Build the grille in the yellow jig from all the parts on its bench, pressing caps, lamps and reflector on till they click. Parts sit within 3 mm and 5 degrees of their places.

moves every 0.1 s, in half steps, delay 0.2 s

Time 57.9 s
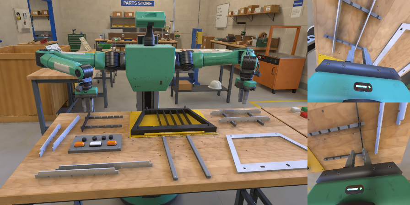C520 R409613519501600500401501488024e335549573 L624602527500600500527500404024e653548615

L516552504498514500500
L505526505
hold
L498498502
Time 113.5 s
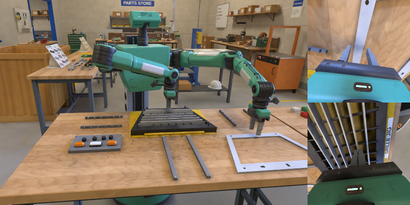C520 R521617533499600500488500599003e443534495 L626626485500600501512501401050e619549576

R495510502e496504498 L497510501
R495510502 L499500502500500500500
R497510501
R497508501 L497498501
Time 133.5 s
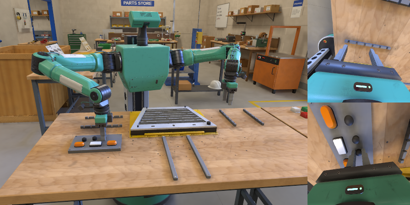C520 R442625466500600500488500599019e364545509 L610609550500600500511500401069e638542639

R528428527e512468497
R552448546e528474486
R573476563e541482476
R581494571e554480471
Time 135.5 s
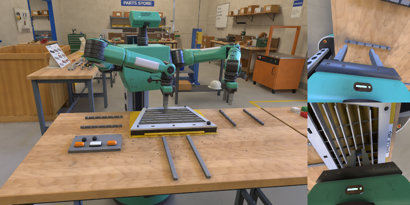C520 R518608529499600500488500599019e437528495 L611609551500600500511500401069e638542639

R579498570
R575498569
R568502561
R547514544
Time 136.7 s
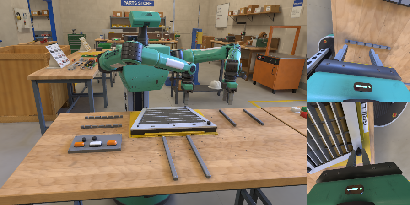C520 R548612554500600500488500599019e473531507 L611609551500600500511500401069e638542639

R496498500
hold
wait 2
R497508501
R496518500
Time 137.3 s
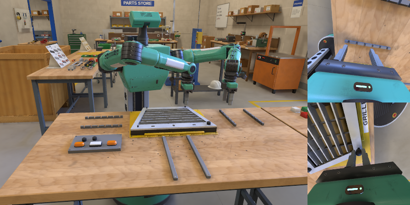C520 R548612554500600500488500599019e473531507 L611609551500600500511500401069e638542639

R496518500
R497514501
R498510504
R497510501
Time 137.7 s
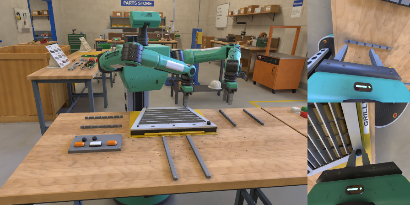C520 R548616554500600500488500599019e474533507 L611609550500600500511500401069e638542639

hold
hold
R497510501
R497518501
hold
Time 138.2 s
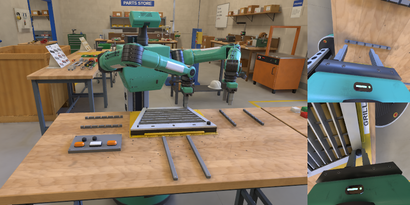C520 R548617554500600500488500599019e474534507 L611609551500600500511500401069e638542639

R497516501500500500500
R497510501
R497504501
R497500501
R497496501
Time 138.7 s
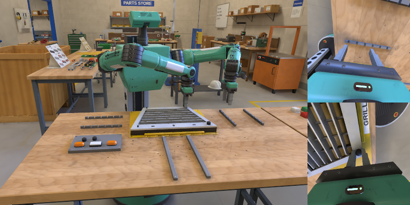C520 R548617554500600500488500599019e474534507 L610609551500600500511500401069e638542639

R497494501
hold
hold
R497494501500500500513
hold
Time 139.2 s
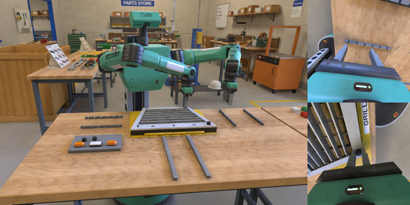C520 R548617554500600500488500599019e474534507 L611609550500600500511500401069e638542639

hold
hold
R497500501
hold
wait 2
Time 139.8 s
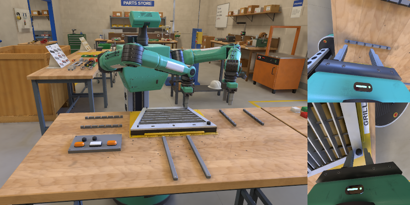C520 R548617554500600500488500599032e474533507 L611609551500600500511500401069e638542639

R492480499
R484464491
R460470470e454478481
R436486451e429482468
R419496440
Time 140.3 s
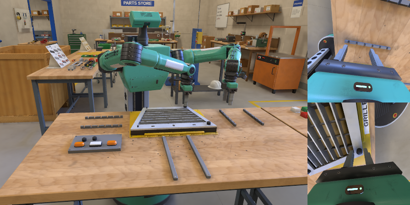C520 R547613553500600500488500599032e472531506 L611609551500600500511500401069e638542639

R412498435
R411498434500500500500
R412498435
R411498432
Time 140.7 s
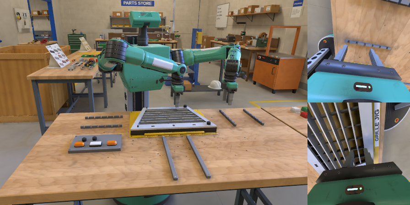C520 R531612541500600500488500599032e453529499 L610609550500600500511500401069e638542639

R411500432e393502485
R411500434e390498493
R411498434
R411498434
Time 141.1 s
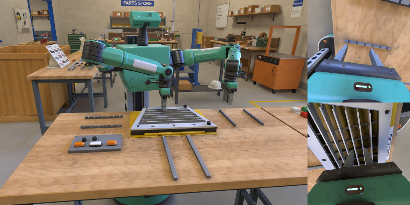C520 R512612526500600500488500599032e429529494 L611609551500600500511500401069e638542639

R411498432
R411500432
R412500435e402510522
R412498435e410506527
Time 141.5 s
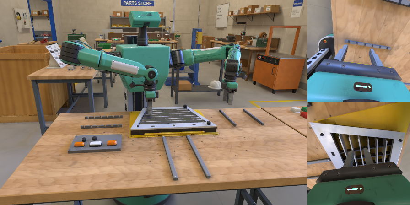C520 R492612511501600500488500599032e404531495 L611609551500600500511500401069e638542639

R411498434
R410500431
R410500431
R412498435
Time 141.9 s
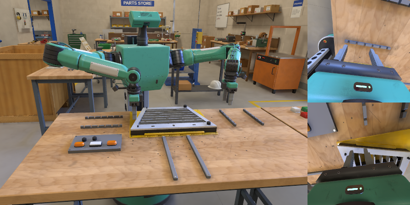C520 R473612497501600500488500599032e383534501 L611609551500600500511500401069e638542639

R414498436e442510534
R413498433
R413498433
R415500438
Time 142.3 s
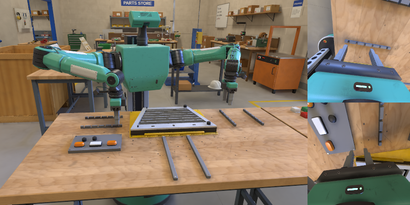C520 R454612482500600500488500599032e367538509 L610609550500600500511500401069e638542639

R424502444
R447514460
R472524479
R490518493
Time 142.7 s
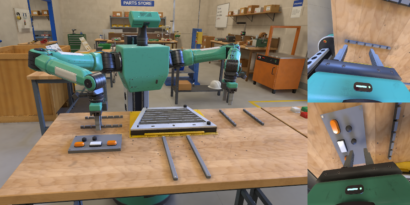C520 R435612468501600500488500599032e357542516 L610609550500600500511500401069e638542639

hold
hold
hold
hold
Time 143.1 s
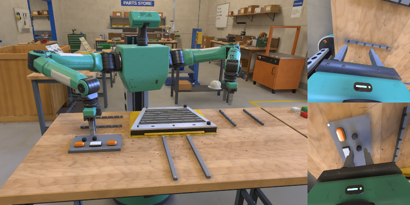C520 R432616465500600500488500599032e356544516 L610609550500600500511500401069e638542639

hold
R503498503e506492496
hold
R501498503
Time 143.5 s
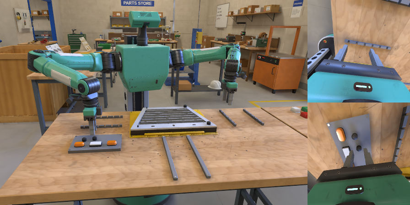C520 R432616465500600500488500599032e357543516 L610609550500600500511500401069e638542639

hold
hold
R500518500
R502536501
R501540503
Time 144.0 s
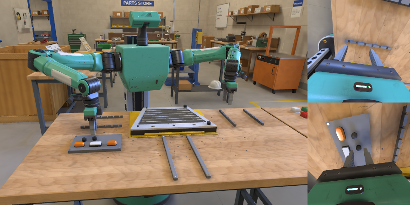C520 R432616465500600500488500599032e357543516 L610609550500600500511500401069e638542639

R499532502
R497518501
R499504502
hold
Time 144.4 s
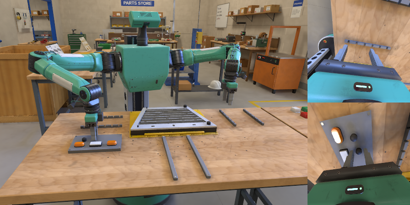C520 R432625465500600500488500599032e358546515 L610609550500600500511500401069e638542639

R499498502500500500476
hold
hold
hold
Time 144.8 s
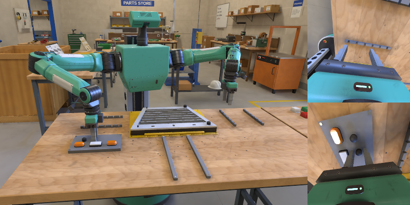C520 R432625465500600500488500599019e358546515 L610609550500600500511500401069e638542639

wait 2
R499474502
R500448504
R510432517e498476506
R521430533e500472504
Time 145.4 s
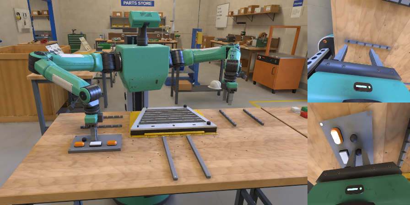C520 R432621465500600500488500599019e357544515 L610609550500600500511500401069e638542639

R539448558
R552476578
R559492588
R560498590
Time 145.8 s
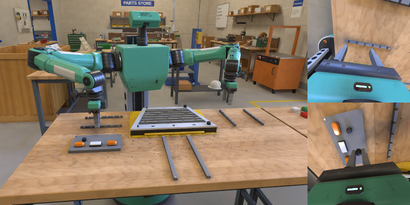C520 R437610472500600500488500599019e357540516 L610609551500600500511500401069e638542639

R559500592e533482477
R561498593e541476474
R560498590e552478470
R560500590
